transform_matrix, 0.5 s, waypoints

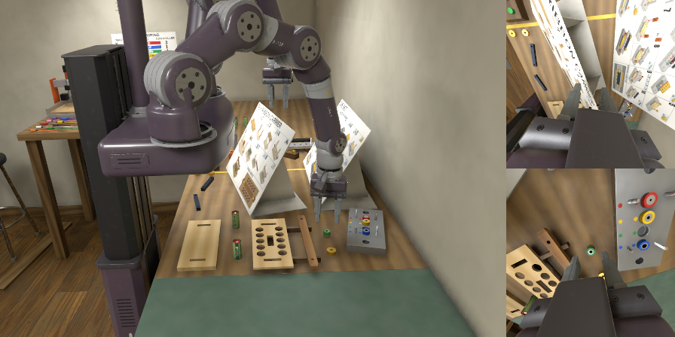R 400 33 925, 0 0 -100, 97 -26 0, 42. L 293 381 1166, 1 -2 -100, 96 -27 2, 37. Base. Camera 193 -939 1488, 0 92 -39, 100 -2 -3
right matrix: 0.261 0.965 -0.002 0.400 0.965 -0.261 -0.004 0.033 -0.004 -0.001 -1.000 0.925; gripper: 0.042
left matrix: 0.273 0.962 0.011 0.293 0.962 -0.272 -0.024 0.381 -0.020 0.017 -1.000 1.166; gripper: 0.037
base: 0.000 0.000 0.000

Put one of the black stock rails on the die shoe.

right matrix: 0.269 0.963 -0.003 0.400 0.963 -0.269 0.003 0.033 0.002 -0.003 -1.000 0.913
left matrix: 0.275 0.961 -0.005 0.174 0.961 -0.275 0.001 0.443 -0.001 -0.005 -1.000 1.126
